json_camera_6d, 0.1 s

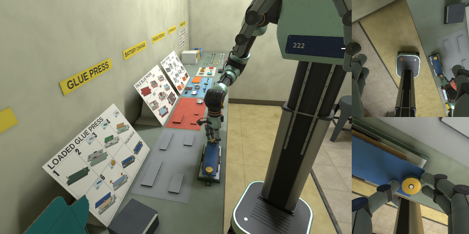R 184 115 966, 6 86 51, -26 -49 84, 34, tips 0 -26 146, 12 25 147, -12 25 147. L 165 -96 286, 6 86 51, -78 -28 56, 126, tips 0 75 145, 12 -74 147, -12 -74 147. Base. Camera 663, -5 -86 -51
{"right": {"position": [0.184, 0.115, 0.966], "rotation": [-0.964, 0.181, -0.193, -0.258, -0.485, 0.835], "gripper": 0.034, "thumb": [0.000, -0.026, 0.146], "index": [0.012, 0.025, 0.147], "middle": [-0.012, 0.025, 0.147]}, "left": {"position": [0.165, -0.096, 0.286], "rotation": [-0.627, 0.428, -0.651, -0.777, -0.284, 0.562], "gripper": 0.126, "thumb": [0.000, 0.075, 0.145], "index": [0.012, -0.074, 0.147], "middle": [-0.012, -0.074, 0.147]}, "base": [0.000, 0.000, 0.000]}

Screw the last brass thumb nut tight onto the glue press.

{"right": {"position": [0.186, 0.114, 0.967], "rotation": [-0.725, 0.391, -0.568, -0.687, -0.342, 0.641], "gripper": 0.034, "thumb": [0.000, -0.026, 0.146], "index": [0.012, 0.024, 0.146], "middle": [-0.012, 0.025, 0.147]}, "left": {"position": [0.165, -0.096, 0.286], "rotation": [-0.627, 0.429, -0.650, -0.777, -0.284, 0.562], "gripper": 0.126, "thumb": [0.000, 0.075, 0.145], "index": [0.012, -0.074, 0.147], "middle": [-0.012, -0.074, 0.147]}, "base": [0.000, 0.000, 0.000]}
